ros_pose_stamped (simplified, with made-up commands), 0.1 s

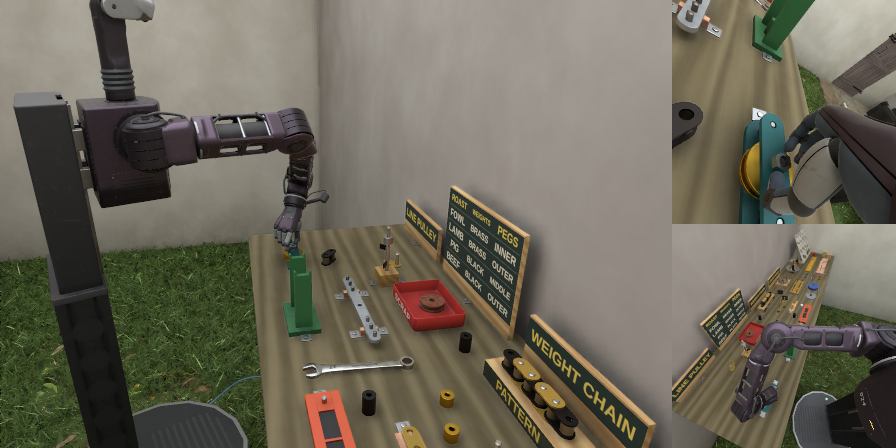R 420 -85 38, 0 0 -100, -78 -63 0, 15, tips 14 20 91, 14 59 92, 5 36 62, -8 34 55, -18 33 50. Base. Camera -107 -1163 593, 49 79 -37, 85 -53 0
pose: {position: {x: 0.4200, y: -0.0847, z: 0.0376}, orientation: {x: 0.902, y: -0.431, z: -0.001, w: 0.001}}
gripper: {position: 0.0148}
thumb: {thumb_x: 0.0141, thumb_y: 0.0202, thumb_z: 0.0907}
index: {index_x: 0.0140, index_y: 0.0588, index_z: 0.0918}
middle: {middle_x: 0.0054, middle_y: 0.0363, middle_z: 0.0624}
ring: {ring_x: -0.0084, ring_y: 0.0342, ring_z: 0.0551}
little: {little_x: -0.0179, little_y: 0.0329, little_z: 0.0500}
base: {forward: 0.0000, left: 0.0000, turn_left: 0.000}

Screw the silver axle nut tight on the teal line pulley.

pose: {position: {x: 0.4198, y: -0.0861, z: 0.0371}, orientation: {x: 0.980, y: -0.200, z: -0.002, w: 0.001}}
thumb: {thumb_x: 0.0142, thumb_y: 0.0203, thumb_z: 0.0907}
index: {index_x: 0.0141, index_y: 0.0595, index_z: 0.0917}
middle: {middle_x: 0.0054, middle_y: 0.0363, middle_z: 0.0618}
ring: {ring_x: -0.0085, ring_y: 0.0344, ring_z: 0.0552}
little: {little_x: -0.0177, little_y: 0.0330, little_z: 0.0500}
base: {forward: 0.0001, left: -0.0003, turn_left: 0.000}
